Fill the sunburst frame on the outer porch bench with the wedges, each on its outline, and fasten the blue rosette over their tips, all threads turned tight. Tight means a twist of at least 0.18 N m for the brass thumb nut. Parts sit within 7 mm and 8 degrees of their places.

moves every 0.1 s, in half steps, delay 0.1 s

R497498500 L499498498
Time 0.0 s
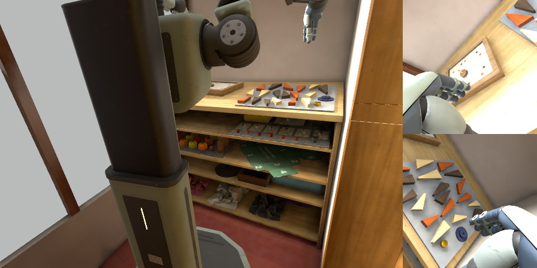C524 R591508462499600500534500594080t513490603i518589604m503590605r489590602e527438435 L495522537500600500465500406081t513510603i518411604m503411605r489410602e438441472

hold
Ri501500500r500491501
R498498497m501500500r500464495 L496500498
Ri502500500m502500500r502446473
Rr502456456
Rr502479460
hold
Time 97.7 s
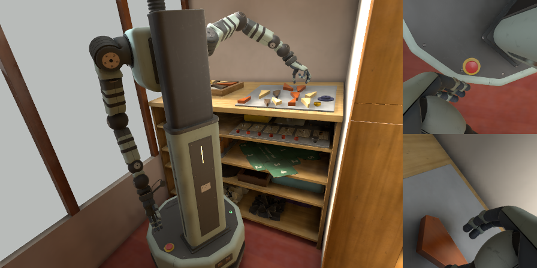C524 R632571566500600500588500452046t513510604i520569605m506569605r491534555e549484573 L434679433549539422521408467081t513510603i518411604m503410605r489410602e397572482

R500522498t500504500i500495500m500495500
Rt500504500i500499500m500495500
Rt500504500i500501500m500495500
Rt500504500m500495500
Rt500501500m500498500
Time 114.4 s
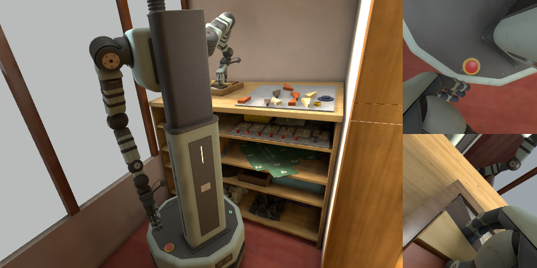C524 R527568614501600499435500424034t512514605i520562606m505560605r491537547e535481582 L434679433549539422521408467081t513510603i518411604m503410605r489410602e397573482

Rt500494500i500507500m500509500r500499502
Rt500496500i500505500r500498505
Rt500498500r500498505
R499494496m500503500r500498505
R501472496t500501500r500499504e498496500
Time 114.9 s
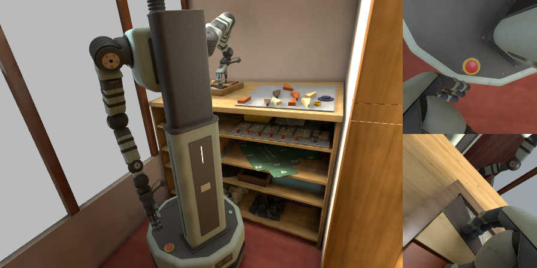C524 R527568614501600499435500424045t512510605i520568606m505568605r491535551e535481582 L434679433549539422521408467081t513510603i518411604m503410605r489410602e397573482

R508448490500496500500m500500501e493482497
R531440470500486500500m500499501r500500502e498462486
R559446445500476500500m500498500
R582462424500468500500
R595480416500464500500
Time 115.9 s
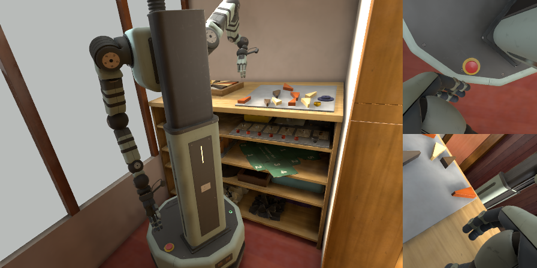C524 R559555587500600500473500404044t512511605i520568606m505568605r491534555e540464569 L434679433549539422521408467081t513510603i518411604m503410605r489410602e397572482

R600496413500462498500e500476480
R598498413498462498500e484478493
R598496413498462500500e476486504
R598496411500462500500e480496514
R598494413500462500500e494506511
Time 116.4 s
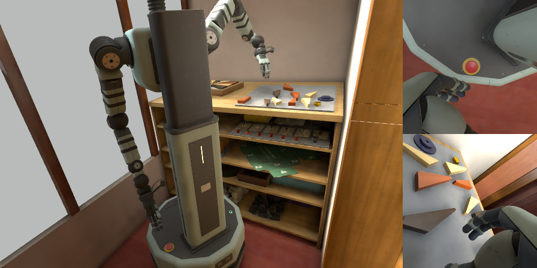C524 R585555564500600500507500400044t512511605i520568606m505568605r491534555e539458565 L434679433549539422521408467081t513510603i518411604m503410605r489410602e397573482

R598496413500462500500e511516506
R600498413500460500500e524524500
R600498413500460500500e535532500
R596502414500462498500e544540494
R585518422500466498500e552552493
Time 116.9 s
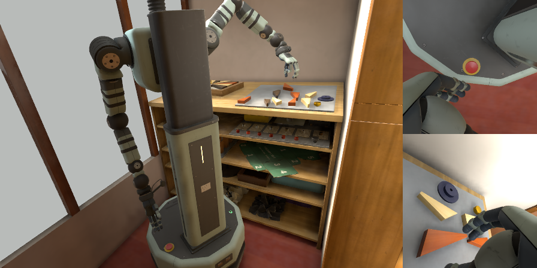C524 R612555542499600500542500409044t512511605i520568606m505568605r491534555e543463567 L434679433549539422521408467081t513510603i518411604m503410605r489410602e397572482

R572536434500472500500e554564492
R545546457500482500500e542562498
R521548480e528548499
R505532495
hold
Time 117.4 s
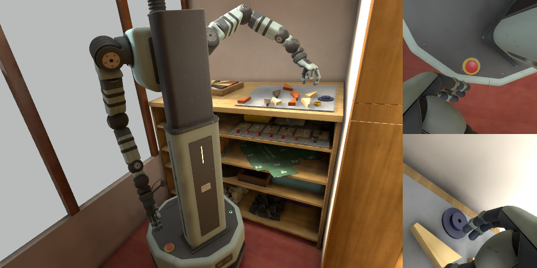C524 R628564528499600500560500420044t512511605i520568606m505568605r491534555e554477565 L435679433549539422521408467081t513510603i518411604m503410605r489410602e397572482

R498498498
hold
hold
R498498500500498500500
R502510500500500500500t500503500i500497500m500497500
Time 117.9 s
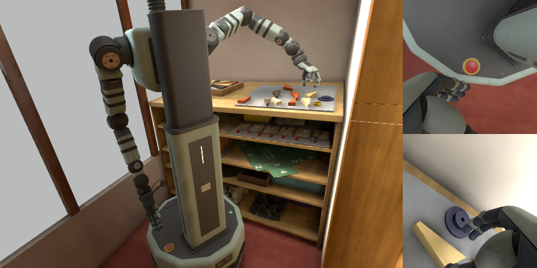C524 R628566528500600500559500420044t512511605i520568606m505568605r491534555e555478565 L434679433549539422521408467081t513510603i518411604m503410605r489410602e397572482

R510530498t500505500i500495500m500495500
R511548496500502500500m500495500
R506554497t500505500i500494500m500495500
R502540498t500505500i500494500m500495500
Ri500494500m500495500
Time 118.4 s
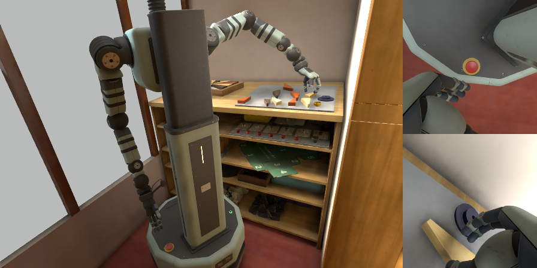C524 R630575528500600500559500419034t512516605i520563606m505562605r491534555e558484564 L435679433549539422521408467081t513510603i518411604m503410605r489410602e397572482

Rt500505500i500493500m500495500
Rt500505500i500493500m500495500
Rt500505500i500493500m500495500
Rt500502499i500498499m500499499
Rt501507498i499497499m500498499r500500499
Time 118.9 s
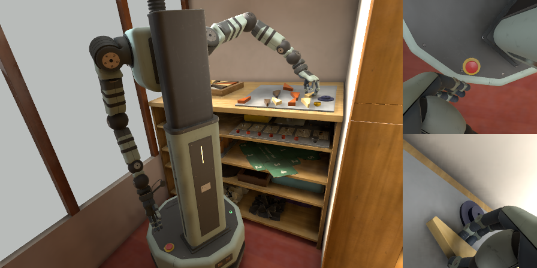C524 R630577528500600500559500419023t513520605i520554606m505556606r491534555e559486563 L434679433549539422521408467081t513510603i518411604m503410605r489410602e397572482

Rt501512497i499496498m500496498r500500498
Rt501514497i499494498m500495498
Rt501512497r500500497
R498484498t501512497i499493498m499494498
R498458498r500500498
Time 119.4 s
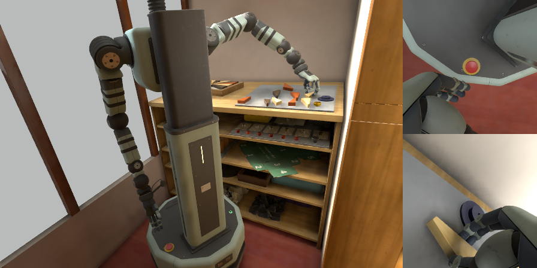C524 R630577528500600500559500419021t513521604i520554605m506556605r491534554e559486563 L435679433549539422521408467081t513510603i518411604m503410605r489410602e397572482

R487428506r500500498
R469406518502496500500
R443410535500490500500r500500498
R414434554500484500500
R394464568500480500500r500501498
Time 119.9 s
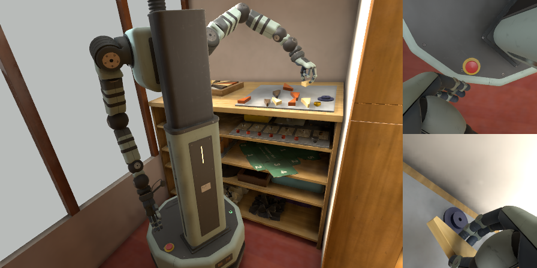C524 R626561531500600500561500421021t513521604i520554605m505556605r491534550e549472568 L435679433549539422521408467081t513510603i518411604m503410605r489410602e397572482

R385486573500480500500
R385498573500480502500
R385500573500480502500
R385500573500480502500r500501499
R385500571500480500500
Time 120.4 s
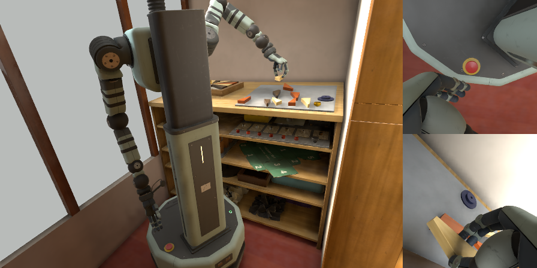C524 R594555551500600500575500434021t513521604i520554605m505556605r491535548e522460576 L434679433549539422521408467081t513510603i518411604m503410605r489410602e397572482

R385500571500480500500
R385500573500478502500
R385500573500478502500
R387500571500480502500
R385500571500480502500
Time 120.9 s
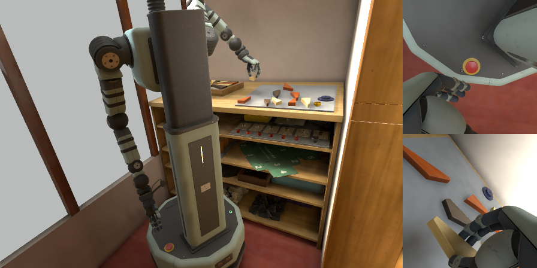C524 R564554571500600500587499450021t513521604i520554605m505556605r491536547e492456575 L434679433549539422521408467081t513510603i518411604m503410605r489410602e397572482

R385500573502480502500
R385500573502480502500e416506462
R385500573500480502500
R385500573500478502500
R385500573500478502500
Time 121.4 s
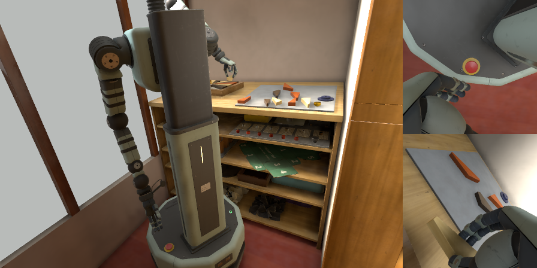C524 R537555588500600500594500465021t513521604i520554605m505556605r491536547e469457566 L434679433549539422521408467081t513510603i518411604m503410605r489410602e397572482

R391506570500480502500e466512482
R398518565500482500500e479516498
R422532551500486500500
R454544529500492502500
R482540511500496502500
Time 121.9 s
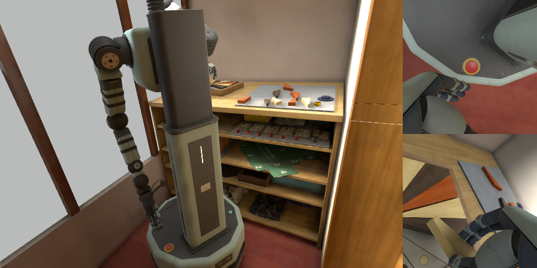C524 R506558607501600500599499484021t513521604i520554605m505556605r491536547e460461563 L434679433549539422521408467081t513510603i518411604m503410605r489410602e397572482

R494520503
hold
hold
R506504499498496500500
R511510502496492501500
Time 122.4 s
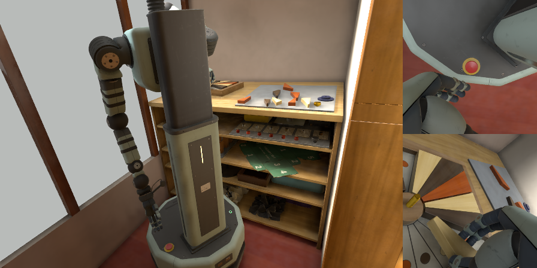C524 R504563609500600500599500485021t513521604i520554605m505556605r491536547e460464565 L434679433549539422521408467081t513510603i518411604m503410605r489410602e397572482

R509516504492494501500
R505516505488498502500
R503510508
R503504508
R501502506500500500500
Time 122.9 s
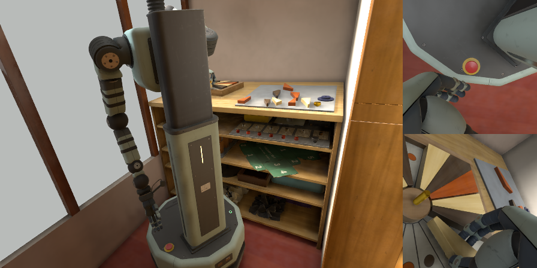C524 R505567610499600493599500489021t513521604i520554605m505556605r491536547e461468569 L434679433549539422521408467081t513510603i518411604m503410605r489410602e397572482

R501502504
R500504500504500499500
R502508498508500499500
R501512496512500498500
R499512494510500500500
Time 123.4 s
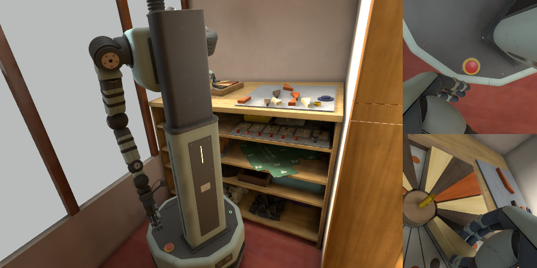C524 R505568612500600495599500489021t513521604i520554605m505556605r491536547e461469570 L434679433549539422521408467081t513510603i518411604m503410605r489410602e397572482

R499506496506500501500
hold
hold
hold
Rt500506499i500497499m500497499
Rt501500500i500499500m500499500
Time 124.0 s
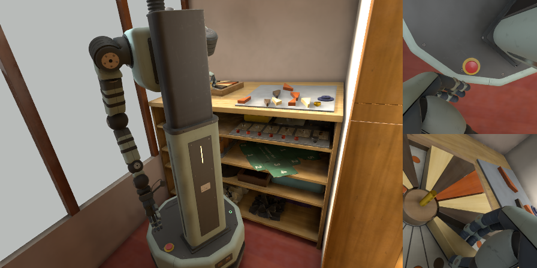C524 R505570611500600500599500489021t513521604i520554605m505556605r491536547e460469569 L434679433549539422521408467081t513510603i518411604m503410605r489410602e397572482

Rt500499500i500501500m500501500
hold
Rt500500499i500501500m500502500
Rt500499500i500502500
Rt500495500i500505500m500505500
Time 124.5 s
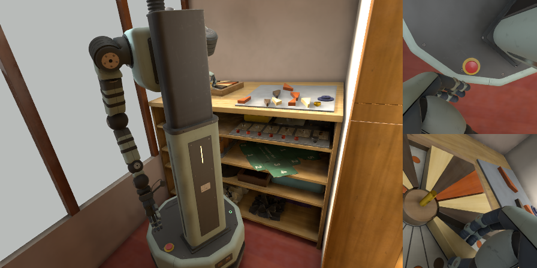C524 R505570611500600500599500489025t513519604i520555606m505558605r491536547e460469569 L434679433549539422521408467081t513510603i518411604m503410605r489410602e397572482

Rt500492500i500510500m500508500r500499504
Rt500490500i500512500m500511500r500498505
Rt500494500m500507500r500498505
Rr500499504
Rr500500503
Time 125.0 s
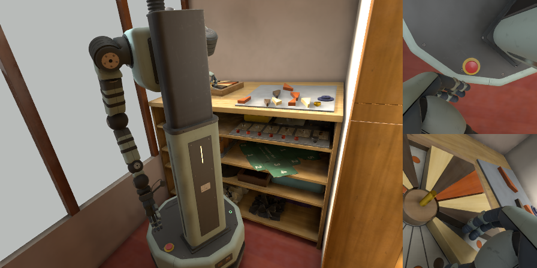C524 R505570611500600500599500489046t513510605i520568606m505569605r491533552e460469569 L434679433549539422521408467081t513510603i518411604m503410605r489410602e397572482

hold
hold
R502486498r500500501
R504462497
R521440492
R550430483
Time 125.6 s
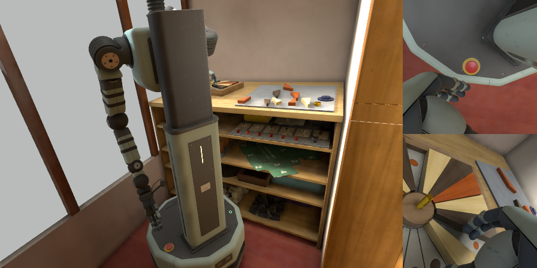C524 R505567611500600500599500489047t513509605i520569606m505569605r491534555e461467568 L434679433549539422521408467081t513510603i518411604m503410605r489410602e397572482

R583440475500502500500
R608462470500504498500
R622484468e543492525
R626494465500502500500e551500534
R625498463500502500500e562502538
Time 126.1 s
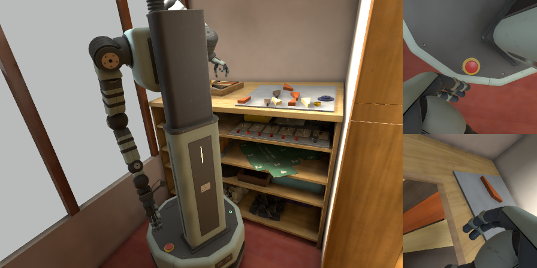C524 R524555606500600500599500487047t513509605i520569606m505569605r491534555e469458567 L434679433549539422521408467081t513510603i518411604m503410605r489410602e397572482

R625498463500504498500
R625498463
R625496463
R625496463502502500500
R625496463502504500500
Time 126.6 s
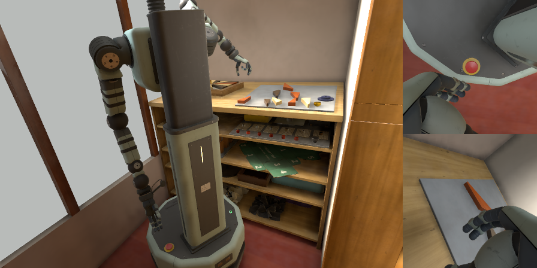C524 R561555597500600500599500485047t513509605i520569606m505569605r491534555e489459577 L434679433549539422521408467081t513510603i518411604m503410605r489410602e397572482

R624498464500504498500
R624498464500504498500
R624498464
R624498464
R616510465500502498500
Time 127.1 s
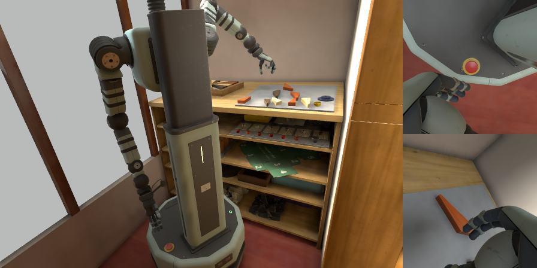C524 R594555588500600500598500482047t513509605i520569606m505569605r491534555e515462580 L434679433549539422521408467081t513510603i518411604m503410605r489410602e397572482

R602528467500504498500
R573542477
R538550487
R513540494
hold
